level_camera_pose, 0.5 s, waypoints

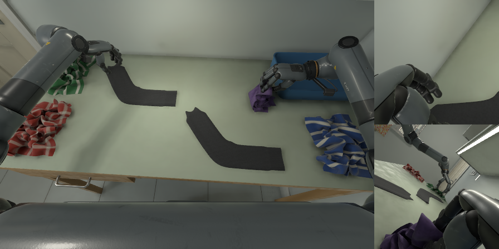R 295 496 443, -50 86 6, -86 -50 8, 6, tips 18 23 123, 23 46 123, 6 46 124, -13 48 121. L -307 490 562, 6 100 8, -50 10 -86, 43, tips 17 -17 123, 26 -76 125, 6 -77 124, -15 -77 121. Base. Head 0 60. Camera 1371, 0 87 50, 100 0 0
R574624361450586506414450508006t500500500i500500500m500500500r500500500 L423622390506600508450510414043t500500500i500500500m500500500r500500500 B500500500 E500500

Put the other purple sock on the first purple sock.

R576626360447585506416447506000t502527491i499487493m500493496 Li500501500m500499500r500501500 B500500501
